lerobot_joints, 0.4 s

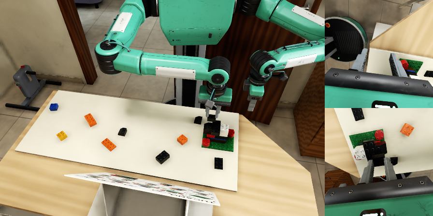R joints 89 12 -90 92 -91 90 90, 556 48 159, 0 0 -100, -18 -98 0, 24. L joints 71 54 -78 126 78 -93 -30, 455 223 110, 1 0 -100, 98 -18 1, 52. Torso joints 658. Base. Camera 1188 -89 877, -68 -5 -73, -3 100 -5
{"right_j1.pos": 88.8, "right_j2.pos": 12.1, "right_j3.pos": -89.7, "right_j4.pos": 91.7, "right_j5.pos": -91.1, "right_j6.pos": 89.9, "right_j7.pos": 89.8, "right_grip.pos": 22, "left_j1.pos": 71.2, "left_j2.pos": 54.2, "left_j3.pos": -78.2, "left_j4.pos": 126.3, "left_j5.pos": 78.5, "left_j6.pos": -93.4, "left_j7.pos": -29.9, "left_grip.pos": 47, "t1.pos": 658.4, "forward.pos": 0.0, "left.pos": 0.0, "turn_left.pos": 0.0}

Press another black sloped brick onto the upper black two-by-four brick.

{"right_j1.pos": 87.6, "right_j2.pos": 8.6, "right_j3.pos": -90.6, "right_j4.pos": 88.5, "right_j5.pos": -92.5, "right_j6.pos": 88.6, "right_j7.pos": 89.7, "right_grip.pos": 0, "left_j1.pos": 71.2, "left_j2.pos": 54.2, "left_j3.pos": -78.2, "left_j4.pos": 126.3, "left_j5.pos": 78.5, "left_j6.pos": -93.4, "left_j7.pos": -29.8, "left_grip.pos": 47, "t1.pos": 658.5, "forward.pos": 0.0, "left.pos": 0.1, "turn_left.pos": 0.0}
